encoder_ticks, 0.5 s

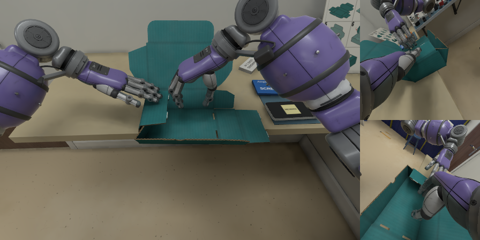R joints 98 25 -44 90 85 -92 -37, 542 -34 850, 1 0 -100, -1 100 0, 48, tips 15 15 124, 21 78 126, 4 78 125, -12 79 122. L joints 86 37 -31 86 91 -90 -53, 559 154 812, 3 -13 -99, -7 99 -13, 28, tips 55 -104 74, 27 -144 97, 4 -151 105, -18 -145 97. Torso joints 262. Base. Head 0 47. Camera 207 0 1143, 68 0 -73, 0 -100 0
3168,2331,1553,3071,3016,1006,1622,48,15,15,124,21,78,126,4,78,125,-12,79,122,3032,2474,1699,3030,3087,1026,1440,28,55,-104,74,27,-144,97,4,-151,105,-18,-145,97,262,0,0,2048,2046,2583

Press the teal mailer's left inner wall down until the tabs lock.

3201,2298,1521,3157,3026,957,1539,48,15,15,125,21,78,126,4,78,126,-12,79,122,3035,2474,1691,3029,3077,1022,1445,13,56,-104,75,27,-144,96,3,-141,114,-18,-144,98,262,0,0,2048,2046,2583
